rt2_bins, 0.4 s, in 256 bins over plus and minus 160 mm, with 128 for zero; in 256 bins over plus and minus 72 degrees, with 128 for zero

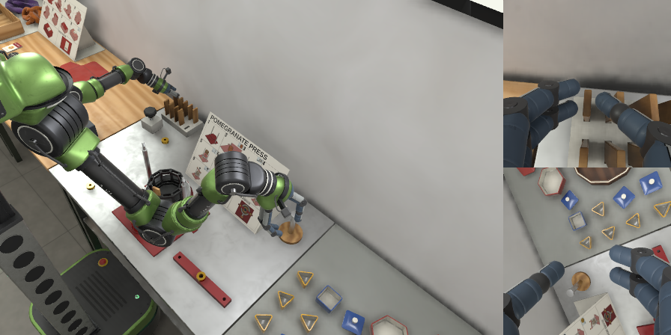R 354 -713 477, 14 -36 -92, -88 38 -28, 42, tips 0 -30 145, 12 29 147, -12 29 146. L 785 217 133, 67 2 -74, -4 -100 -7, 15, tips 0 16 146, 12 -15 146, -12 -16 147. Base. Camera -144 -953 1291, 53 39 -75, 65 -76 6

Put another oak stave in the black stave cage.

0 128 128 128 128 128 128 170 128 128 128 128 128 128 128 128 128 128 131 111 128 128 128 225 128 128 128 128 128 128 128 128 128 128 128 128
